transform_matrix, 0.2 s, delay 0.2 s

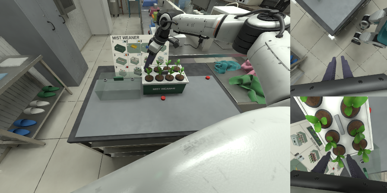R 644 -262 162, 27 22 -94, -64 77 0, 61. L 311 360 291, 0 0 -100, -84 -54 -1, 20. Base. Head -23 52. Camera 140 -29 529, 57 -24 -78, -39 -92 0
right matrix: -0.721 -0.640 0.265 0.644 -0.602 0.768 0.219 -0.262 -0.344 -0.002 -0.939 0.162; gripper: 0.061
left matrix: 0.544 -0.839 0.004 0.311 -0.839 -0.544 0.003 0.360 -0.001 -0.005 -1.000 0.291; gripper: 0.020
base: 0.000 0.000 0.000
head: -0.396 0.899

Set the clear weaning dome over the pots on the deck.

right matrix: -0.651 -0.719 0.243 0.641 -0.675 0.695 0.247 -0.222 -0.347 -0.003 -0.938 0.231; gripper: 0.058
left matrix: 0.544 -0.839 0.005 0.311 -0.839 -0.544 0.003 0.360 0.000 -0.006 -1.000 0.291
head: -0.394 0.899
